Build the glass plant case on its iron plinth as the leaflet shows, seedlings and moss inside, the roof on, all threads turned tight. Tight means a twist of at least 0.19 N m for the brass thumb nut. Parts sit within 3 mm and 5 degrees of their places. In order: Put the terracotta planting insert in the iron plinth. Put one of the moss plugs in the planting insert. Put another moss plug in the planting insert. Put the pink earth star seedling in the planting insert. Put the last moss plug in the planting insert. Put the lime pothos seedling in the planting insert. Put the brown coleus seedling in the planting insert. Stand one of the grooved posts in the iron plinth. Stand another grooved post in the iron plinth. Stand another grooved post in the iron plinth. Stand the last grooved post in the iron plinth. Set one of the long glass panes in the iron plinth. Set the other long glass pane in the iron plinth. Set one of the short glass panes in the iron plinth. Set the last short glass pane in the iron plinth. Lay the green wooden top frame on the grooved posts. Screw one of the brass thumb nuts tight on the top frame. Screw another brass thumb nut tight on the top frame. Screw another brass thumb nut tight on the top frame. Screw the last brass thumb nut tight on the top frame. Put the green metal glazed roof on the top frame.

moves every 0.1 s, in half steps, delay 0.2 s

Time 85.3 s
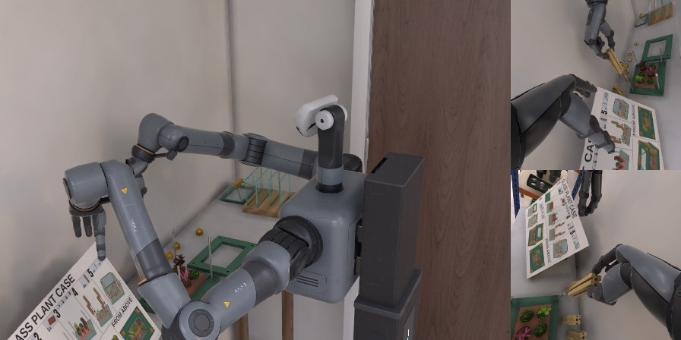C523 R413679609501600501422501437009t516529623i525562624m506545563r487542557e494667678 L406671553500600500536500407096t517513622i529394623m506393625r482393621e463685491

R506518495500482500500
R501514499500492500500
Rt504514496r500501499
hold
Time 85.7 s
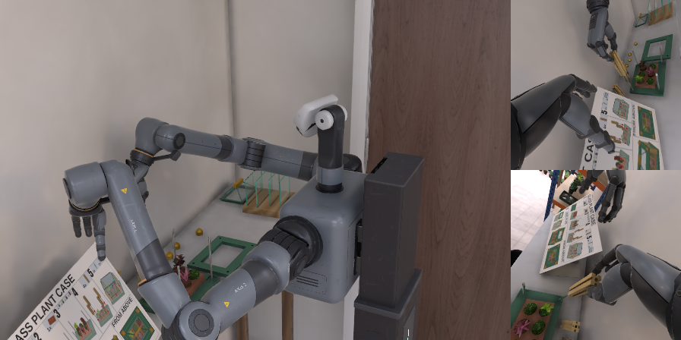C523 R415683608501600501434501425009t516529623i525562624m506545563r487542557e494670678 L406671553500600500536500407096t517513622i529394623m506393625r482393621e463685491

hold
hold
R501502499501498499500
R501506499503496500500
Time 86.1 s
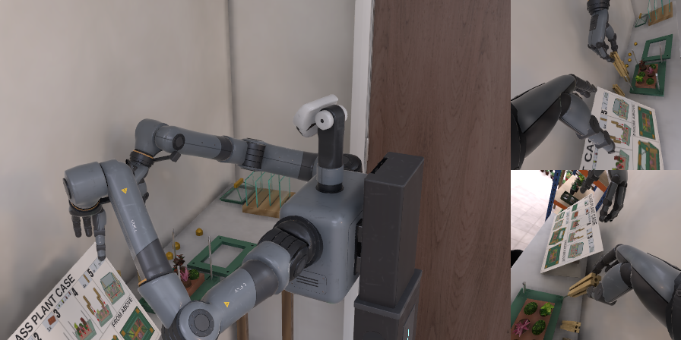C523 R415683608501600501434501425009t517529623i525562624m506545563r486543556e494670678 L406671553500600500536500407096t517513622i529394623m506393625r482393621e463685491

R501508499
R501510501
R501510501
R500510500
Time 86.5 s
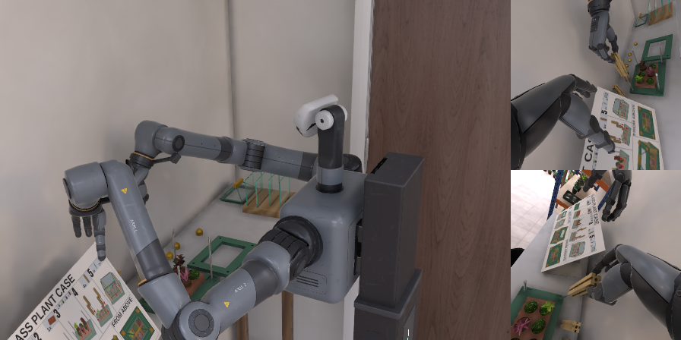C523 R415685608501600502435502424009t517529623i525562624m506545563r486543556e493670677 L406671553500600500536500407096t517513622i529394623m506393625r482393621e463685491

R500508500
R500508500
R500510500
R500510500
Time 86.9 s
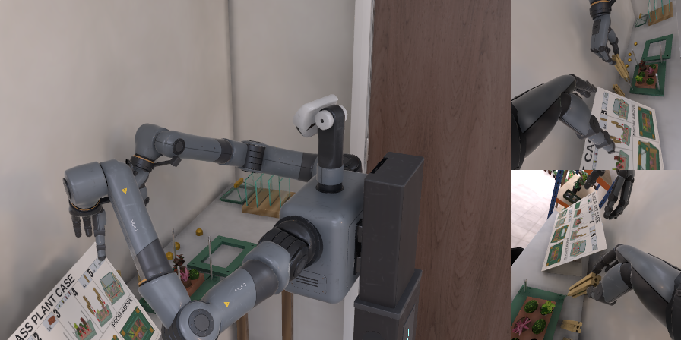C523 R415687608501600502435502424009t517529623i525562624m506545563r486543556e494672678 L406671553500600500536500407096t517513622i529394623m506393625r482393621e463685491

R501508501
R503506500
R500504500
R500500500
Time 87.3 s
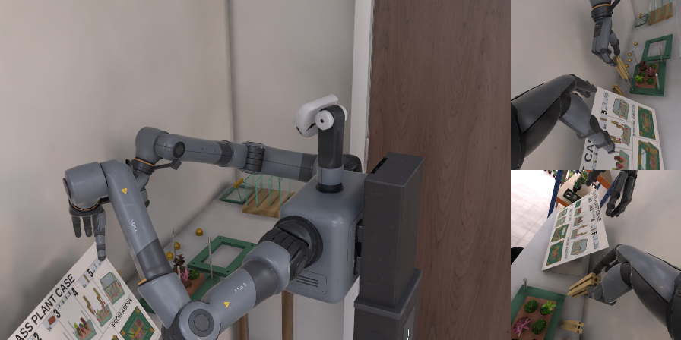C523 R415689608501600502435502424009t517529623i525562624m506545563r486543556e494673678 L406671553500600500536500407096t517513622i529394623m506393625r482393621e463685491

hold
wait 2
R500502500
R500516500501498499500
R500536500
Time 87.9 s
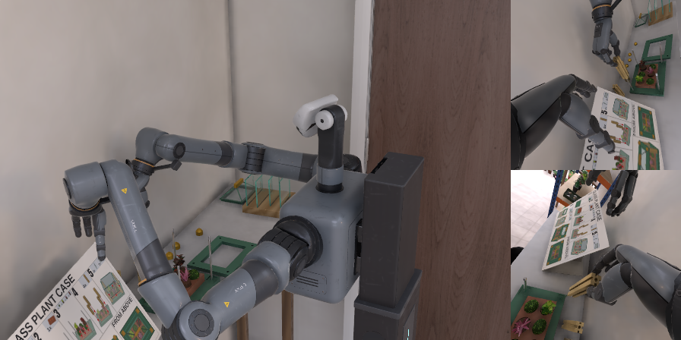C523 R415689608501600502435502424009t517529623i525562624m506545563r486543556e494673678 L406671553500600500536500407096t517513622i529394623m506393625r482393621e463685491

R500554500
R501568501
R501574501499498501500e510536515
R500576500
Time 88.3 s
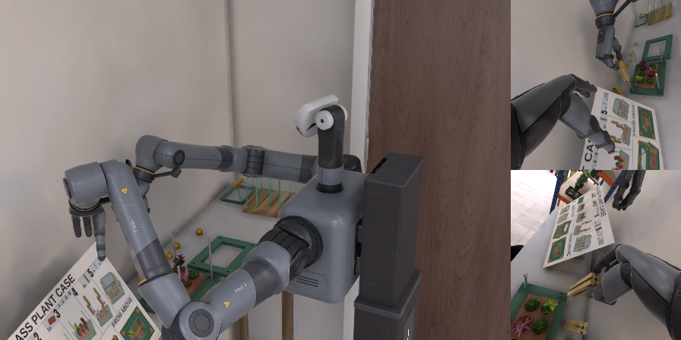C523 R415698608502600503436503423009t517529623i525562624m506545563r486543556e495679679 L406671553500600500536500407096t517513622i529394623m506393625r482393621e463685491

R499572501
R501566499
R501550499
R500534500500498500500
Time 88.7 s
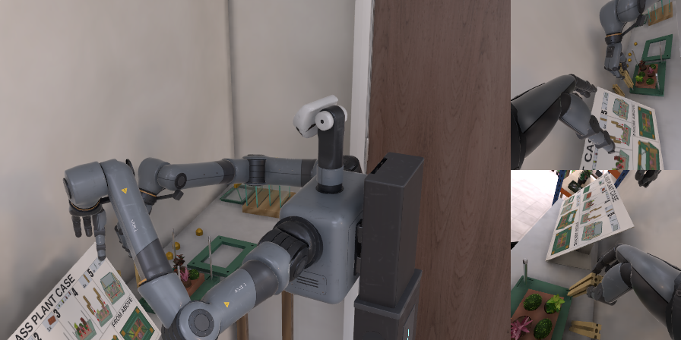C523 R415714608501600502437502423009t517529623i525562624m506545563r486543556e496687681 L406671553500600500536500407096t517513622i529394623m506393625r482393621e463685491

R500522500
R500512500
hold
hold
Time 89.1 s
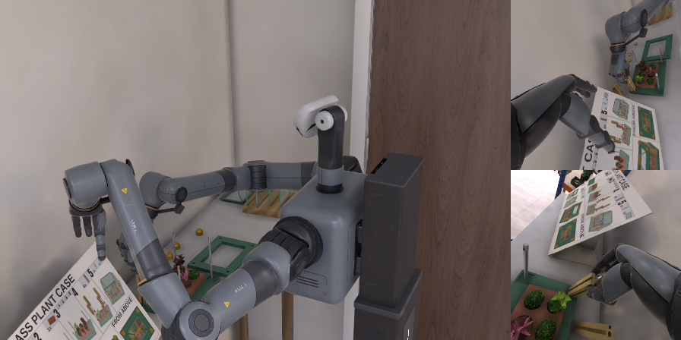C523 R415722608501600502437503422009t517528623i525562624m506545563r486543556e497689681 L406671553500600500536500407096t517513622i529394623m506393625r482393621e463685491

Rt503511497i499490497
Rt501504499i500497499
Rt500499500i500501500
Rt500499500i500501500
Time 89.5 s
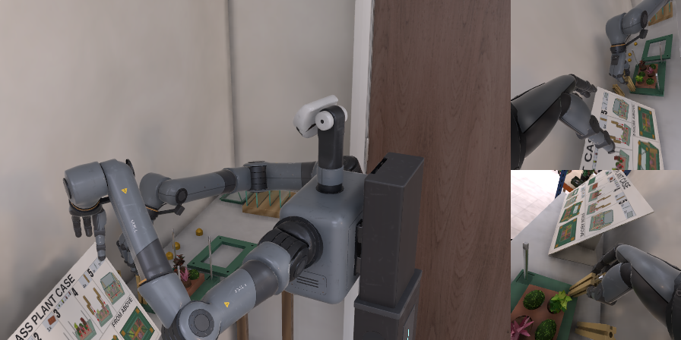C523 R415722608501600502437503422009t517528623i525562624m506545563r486543556e497689681 L406671553500600500536500407096t517513622i529394623m506393625r482393621e463685491

Rt500498500i500502500
Rt500498500i500502500
Rt500494500i500506500m500500502r500499502
Rt500493500i500508500m500500506r500499505
Rt500495500m500498507r500499505
Rm500499508r500499505
